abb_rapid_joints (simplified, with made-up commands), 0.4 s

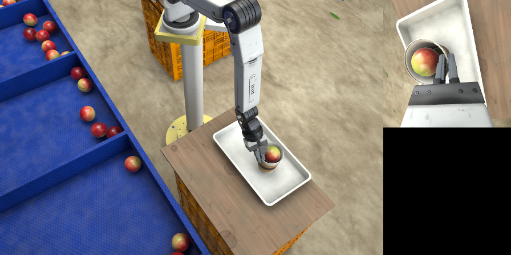R joints -46 69 103 0 -25 -167, 447 350 98, 37 39 -84, 57 -81 -12, 5. Camera 1019 265 1151, -52 -14 -84, -22 98 -3
MoveAbsJ [-46.0,68.8,102.9,-0.4,-24.6,-166.7], v10, fine, tool0;
g_MoveTo 5.2;

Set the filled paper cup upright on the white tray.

MoveAbsJ [-46.1,68.9,102.8,0.1,-24.4,-167.1], v10, fine, tool0;
g_MoveTo 12.2;
